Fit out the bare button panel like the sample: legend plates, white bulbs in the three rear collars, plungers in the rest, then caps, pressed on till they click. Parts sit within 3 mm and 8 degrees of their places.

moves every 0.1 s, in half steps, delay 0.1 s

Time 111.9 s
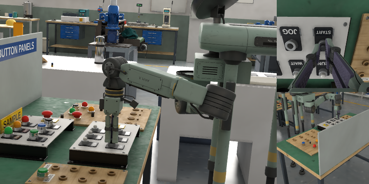C512 R479617607500600500489500401011e559572569

hold
R500500500500500500515
hold
hold
hold
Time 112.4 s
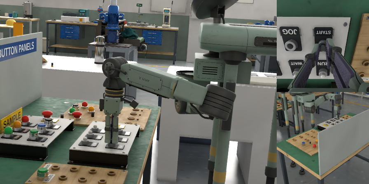C512 R479617607500600500489500401018e559572569

hold
hold
R500494500
R500486500
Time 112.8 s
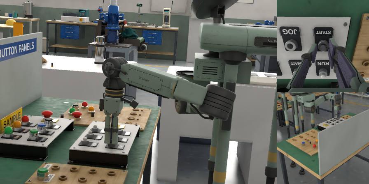C512 R479617607500600500489500401026e559572569

R491474515
R478466540
R463468565
R450478585
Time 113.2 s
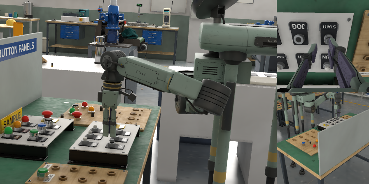C512 R476611613500600500489500401026e555569569

R445488595e401458520
R443494596e402460527
R445496595
R445498595
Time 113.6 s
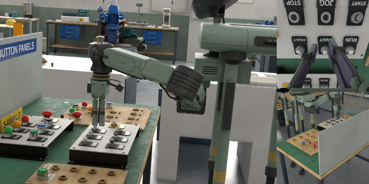C512 R464608633500600499489500401026e534560574

R443496596
R442496597e391508546
R443498596e395514551
R443500596
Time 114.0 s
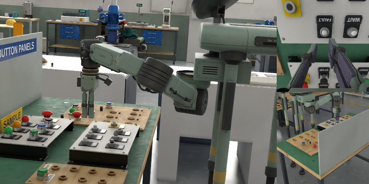C512 R452607654501600500489500401026e511557583

R443496596
R445496595
R445496595
R443496596
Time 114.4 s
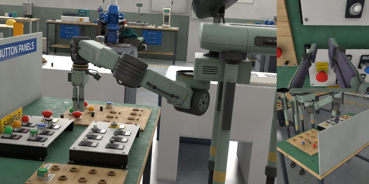C512 R441607672501600499489500401026e492556598

R444498593
R445498592
R444502593
R444510593
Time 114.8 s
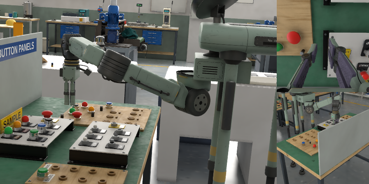C512 R429606693501600500489500401026e477556618

R449530587
R456554570
R469564548
R482560522
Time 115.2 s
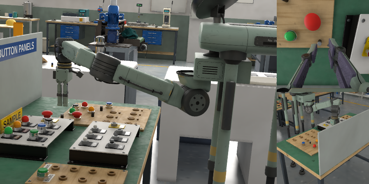C512 R418614714501600499489499401026e468561638

R492542506
R497520500
R499504498
hold
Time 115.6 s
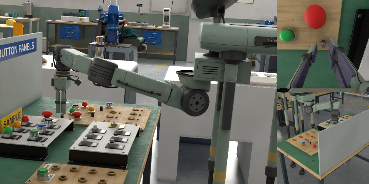C512 R416622716500600500489500401026e466565640

hold
hold
R500510500
R500518500
R500522500
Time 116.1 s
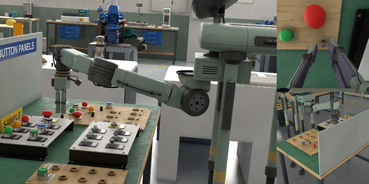C512 R416622715500600500489500401026e466566640

R500520500
hold
hold
R500500500
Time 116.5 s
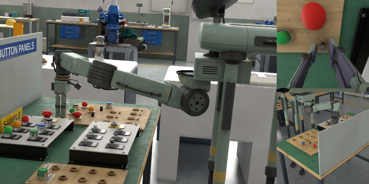C512 R416626715500600500489500401026e466567640

hold
hold
hold
R502500499500500500474
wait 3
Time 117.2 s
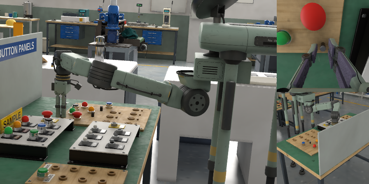C512 R416626715500600500489500401023e466567639

hold
hold
hold
hold
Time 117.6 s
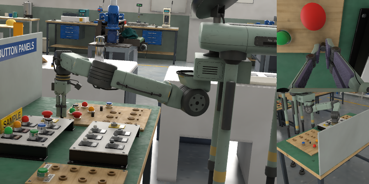C512 R416626715500600500489500401012e466567639

R500494500
R500482500
R502462499
R503436495
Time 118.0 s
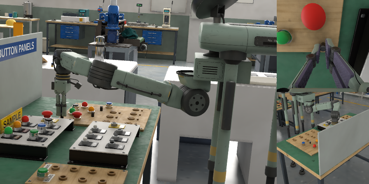C512 R416625715500600500489500401011e466567639

R513422482e518456488
R529418462
R544434440
R554458424
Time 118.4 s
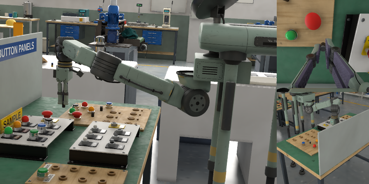C512 R418611712499600500489500401011e470558636

R561482416
R562498415
R563506412e541524406
R563508412e542536408
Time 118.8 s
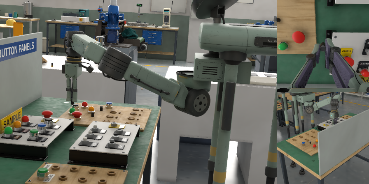C512 R430603696499600500489500401011e479554617

R561510413e552522415
R566508412
R564508413
R563510412e578512428
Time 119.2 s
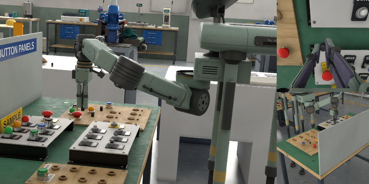C512 R444605677499600500489500401011e491559597

R564510411e592502432
R564508413e594508438
R564506413e593518444
R564508413
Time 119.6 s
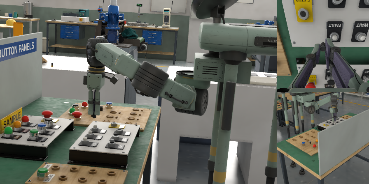C512 R458607658499600500489500401011e510561582

R562508415e602526455
R562510415e611520463
R559512420e615508475
R549514433e604496489
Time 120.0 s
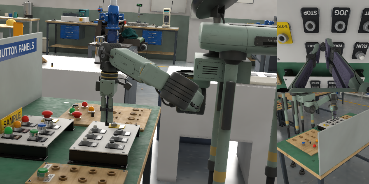C512 R474608637499600500489500401011e534566572

R532516454e570498495
R514514479
R502512496
hold
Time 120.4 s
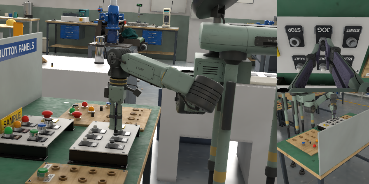C512 R481611627500600500489500401011e549567570

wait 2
R500500500
R502502499
R503506500
R502510499
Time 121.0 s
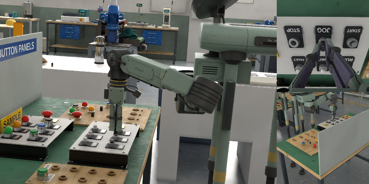C512 R481612627500600500489500401011e549567570

R500510500
R500510500
R500510500
R500510500
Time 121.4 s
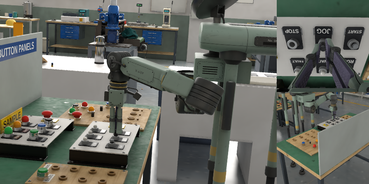C512 R481614627500600500489500401011e549568569

R500510500
R500510500
hold
R500502500
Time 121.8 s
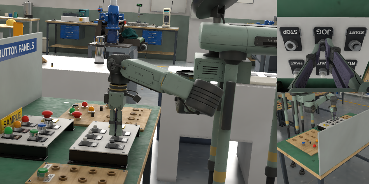C512 R481617627500600500489500401011e549569569

hold
hold
R500500500500500500515
hold
hold
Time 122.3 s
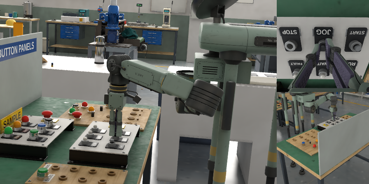C512 R481617627500600500489500401012e549570569

hold
hold
hold
R500494500
R500484500
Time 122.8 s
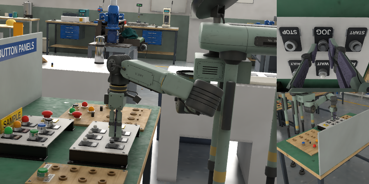C512 R481617627500600500489500401026e549570569

R496474514
R490464536
R481468563e441454519
R473484582e422452527
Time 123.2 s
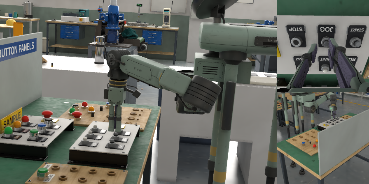C512 R480611631500600500489500401026e546566570

R469498596e406456533
R470508600e397470538
R470512598e389500537
R470512598e390506544
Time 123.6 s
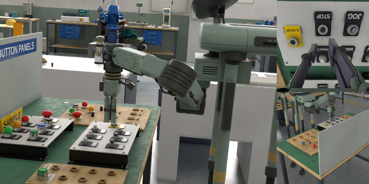C512 R474610650500600499489499401026e526556577

R470512598e392512550
R470512598e392516560
R469512599e404506569
R470512600
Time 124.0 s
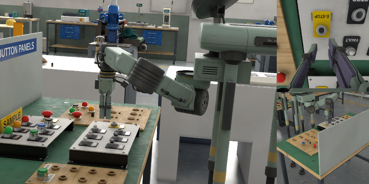C512 R468613672500600499489499401026e502558589

R470512598e420510576
R470510598e418526580
R469512596e429520584
R469512599e443504589
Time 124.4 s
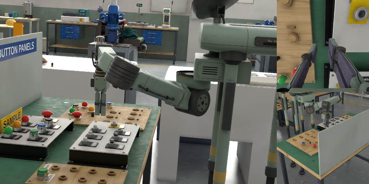C512 R461615693500600499489499401026e483560606

R469512599
R469512596
R471514595
R471514595
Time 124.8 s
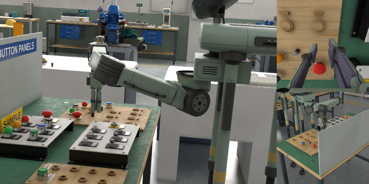C512 R454618715500600499489499401026e471561627

R473514582
R481514556
R488512533
hold
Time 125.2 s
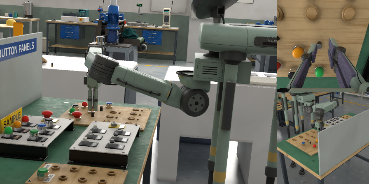C512 R449621733500600499489499401026e466563644

hold
hold
hold
R498516501
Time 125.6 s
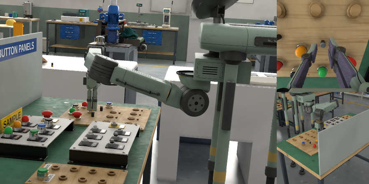C512 R449622734500600500489500401026e466564645

R498532501
R500524500
hold
R500500500
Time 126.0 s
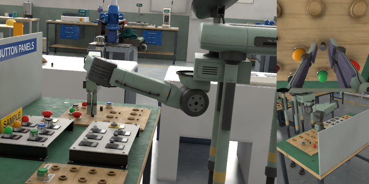C512 R448626734500600500489500401026e465566645

hold
hold
hold
R502500499502500499474
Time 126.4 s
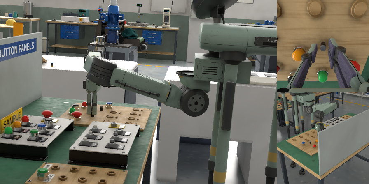C512 R448626734500600500489500401026e465566645

hold
R500500500500500500500
hold
hold
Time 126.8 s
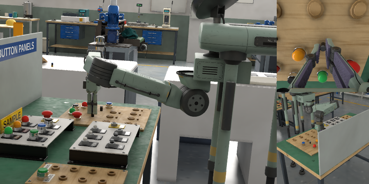C512 R449626734500600500489500401012e465566645

hold
hold
hold
R500494500
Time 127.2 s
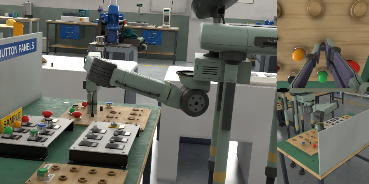C512 R449626734500600500489500401011e465566645

R500482500
R504470486
R514462463
R526464436
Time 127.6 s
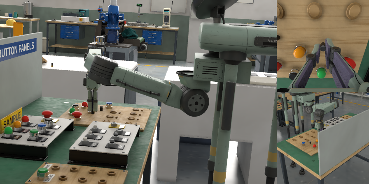C512 R449621732500600500489500401011e466564644

R532470415
R538480406
R540486402
R538488403
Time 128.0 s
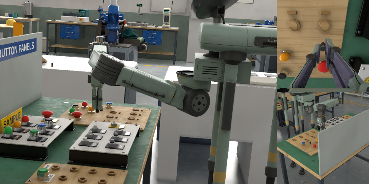C512 R457616714499600501489501401011e472561627

R540488402
R540488402
R540490402e564502413
R538490401
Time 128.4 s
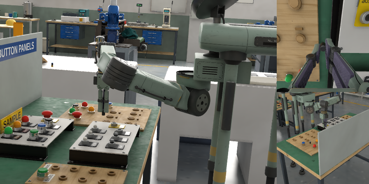C512 R464613695499600501489501401011e482561607

R540488399
R538488403
R537490405
R538490403e595520433
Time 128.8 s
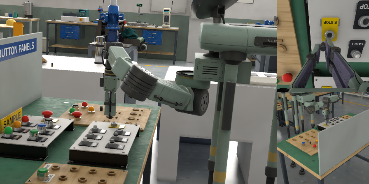C512 R473611674499600501489501401011e499564588

R540492399e618498440
R536498410e611498453
R530508425e601498466
R520514451e573490483
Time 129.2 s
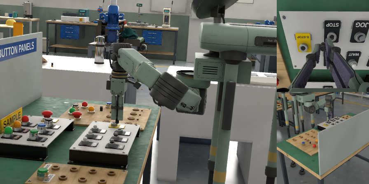C512 R481609653500600501489501401011e523566575

R508514478e536492494
R502510496
hold
hold
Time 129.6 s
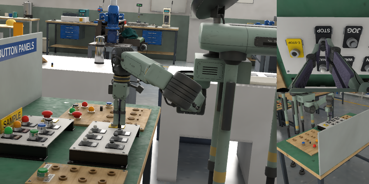C512 R483612647500600500489500401011e532566572

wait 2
R500504500
R500506500
R500508500
R500510500
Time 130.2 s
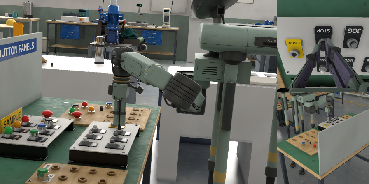C512 R483613647500600500489500401011e532566572

R500510500
R500510500
R500510500
R500510500
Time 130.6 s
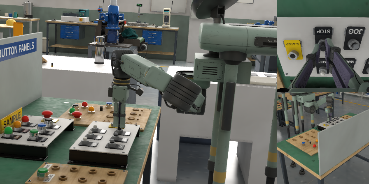C512 R484614647500600500489500401011e532567572

R500510500
R500508500
hold
hold
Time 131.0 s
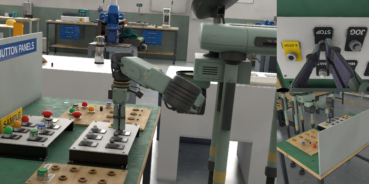C512 R484617647500600500489500401011e532568571

hold
R500500500500500500515
hold
hold
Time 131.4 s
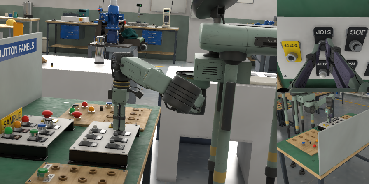C512 R484617647500600500489500401015e532568571

hold
hold
hold
R500494500
R500484500
